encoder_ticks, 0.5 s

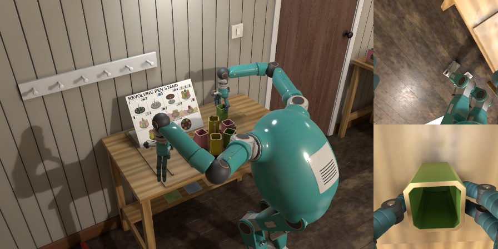R joints 127 64 -82 95 -75 90 -106, 544 -152 885, 0 1 -100, 97 -26 -1, 53, tips 0 -36 145, 12 35 147, -12 35 147. L joints 116 141 -66 108 -65 110 -53, 262 548 1009, 0 0 -100, 61 -79 0, 126, tips 0 75 145, 12 -74 147, -12 -74 147. Torso joints 330. Base. Camera -673 1273 1998, 61 -57 -55, -69 -72 -3
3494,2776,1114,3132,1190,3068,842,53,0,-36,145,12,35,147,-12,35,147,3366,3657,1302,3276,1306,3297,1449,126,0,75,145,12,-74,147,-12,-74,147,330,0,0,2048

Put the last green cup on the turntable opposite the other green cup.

3621,2754,1143,3012,1270,3209,800,38,0,-24,143,12,25,146,-12,27,146,3366,3657,1301,3276,1306,3297,1449,126,0,75,145,12,-74,147,-12,-74,147,330,0,0,2048
